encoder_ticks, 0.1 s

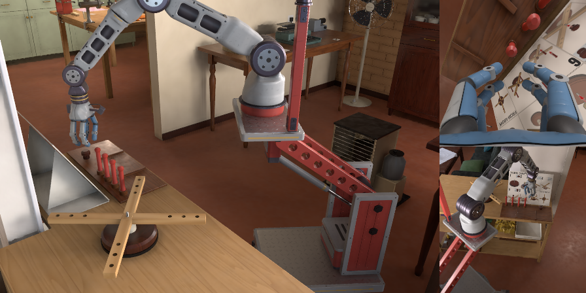R joints -3 56 83 0 42 -73, 877 29 890, -1 0 -100, 25 97 0, 33, tips 18 -25 147, 18 25 147, -18 25 147, -18 -25 147. Torso joints 510. Base. Camera 471 1413 1548, -6 -89 -45, -100 6 1
2019,2682,2987,2047,2526,1219,33,18,-25,147,18,25,147,-18,25,147,-18,-25,147,510,0,0,2048

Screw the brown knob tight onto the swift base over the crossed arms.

2062,2714,2941,2048,2538,1068,33,18,-25,147,18,25,146,-18,25,146,-18,-25,146,510,0,0,2048
